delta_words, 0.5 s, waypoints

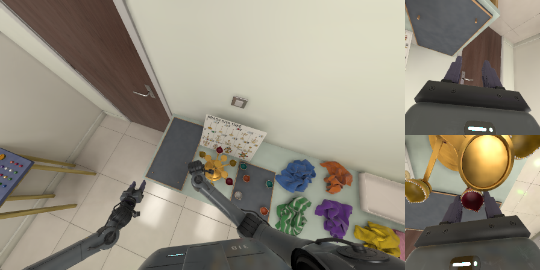R -35 925 97, 0 100 1, 3 0 -100, 50. L -370 839 20, -7 74 67, -100 0 -10, 47. Base. Head -6 69. Camera 1079, 0 93 36, 100 0 0

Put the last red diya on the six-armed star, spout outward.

R down 8 near 1 tipaway 0 open 13 L away 1 tipaway 0 B500500500 E501500
